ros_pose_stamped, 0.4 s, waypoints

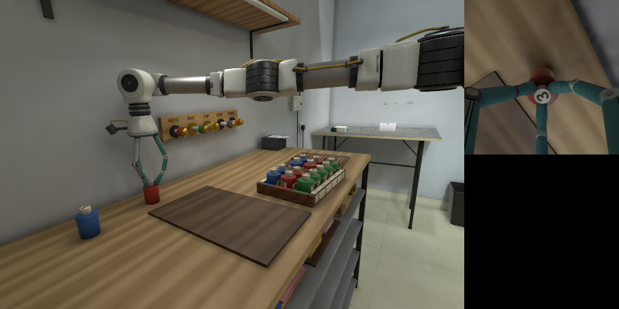R 596 -691 69, 0 0 -100, -62 -79 0, 20, tips 0 -15 200, 15 9 199, -15 9 200. Base. Camera 691 25 303, -47 -85 -23, -87 49 -5
pose: {position: {x: 0.5960, y: -0.6907, z: 0.0693}, orientation: {x: 0.945, y: -0.326, z: -0.001, w: 0.001}}
gripper: {position: 0.0200}
thumb: {thumb_x: 0.0000, thumb_y: -0.0150, thumb_z: 0.2000}
index: {index_x: 0.0147, index_y: 0.0086, index_z: 0.1994}
middle: {middle_x: -0.0148, middle_y: 0.0088, middle_z: 0.1996}
base: {forward: 0.0000, left: 0.0000, turn_left: 0.000}

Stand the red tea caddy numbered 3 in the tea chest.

pose: {position: {x: 0.5962, y: -0.6912, z: 0.0914}, orientation: {x: 0.945, y: -0.326, z: -0.001, w: 0.001}}
gripper: {position: 0.0023}
thumb: {thumb_x: 0.0000, thumb_y: -0.0040, thumb_z: 0.1960}
index: {index_x: 0.0027, index_y: 0.0016, index_z: 0.1954}
middle: {middle_x: -0.0018, middle_y: 0.0008, middle_z: 0.1946}
